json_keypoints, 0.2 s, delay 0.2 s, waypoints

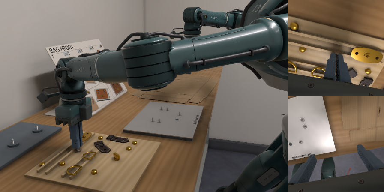R 331 -270 166, 0 0 -100, 0 -100 0, 92. L 571 230 33, 0 0 -100, -1 -100 0, 4. Base. Camera 186 831 371, 29 -92 -28, -95 -30 -1
{"right": {"points": [331.2, -270.6, 285.8, 331.5, -214.1, 166.0, 331.5, -326.1, 165.6]}, "left": {"points": [571.2, 229.1, 152.8, 571.2, 217.5, 32.7, 571.4, 241.9, 32.8]}, "base": [0.0, 0.0, 0.000]}

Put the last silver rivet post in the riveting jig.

{"right": {"points": [331.4, -269.7, 285.9, 331.5, -213.7, 165.9, 331.4, -325.7, 165.9]}, "left": {"points": [552.5, 202.3, 194.3, 553.0, 192.9, 74.2, 553.0, 213.3, 74.3]}, "base": [0.0, 0.2, 0.000]}
